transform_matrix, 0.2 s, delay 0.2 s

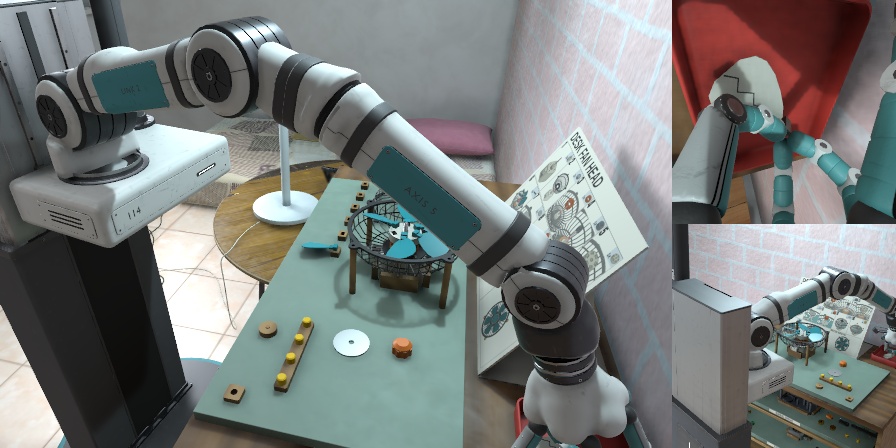R 869 -104 48, 40 -5 -91, 72 -60 35, 5, tips 0 -10 132, 110 -36 131, 7 9 134, -7 8 134, -111 -36 130. Base. Camera 731 -505 567, -35 78 -52, 91 41 0
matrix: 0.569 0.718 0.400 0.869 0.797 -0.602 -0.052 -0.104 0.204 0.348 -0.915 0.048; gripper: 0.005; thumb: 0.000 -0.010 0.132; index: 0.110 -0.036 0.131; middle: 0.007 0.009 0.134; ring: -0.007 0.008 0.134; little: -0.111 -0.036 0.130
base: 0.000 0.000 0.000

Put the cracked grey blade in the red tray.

matrix: 0.568 0.718 0.402 0.869 0.797 -0.602 -0.052 -0.104 0.205 0.350 -0.914 0.037; gripper: 0.000; thumb: 0.000 -0.007 0.129; middle: 0.003 0.005 0.130; ring: -0.004 0.005 0.130
